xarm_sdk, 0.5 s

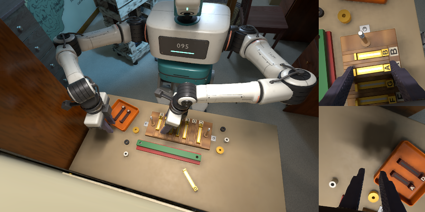R 489 -241 88, 0 1 -100, -98 -19 0, 30. L 404 -19 44, 1 -30 -95, -100 1 -1, 73. Base. Camera 704 79 715, -49 -19 -85, -25 97 -7
right.set_servo_cartesian([488.7, -241.4, 88.4, -180.0, 0.3, -78.8])
right.set_gripper_position(197)
left.set_servo_cartesian([404.2, -19.3, 44.2, -179.1, -17.5, -90.6])
left.set_gripper_position(487)
base.move(0.0, 0.0, 0.0)

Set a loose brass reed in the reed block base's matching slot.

right.set_servo_cartesian([489.1, -241.5, 88.1, -180.0, 0.3, -78.8])
left.set_servo_cartesian([403.3, -18.3, 44.5, -180.0, -17.0, -90.8])
left.set_gripper_position(422)
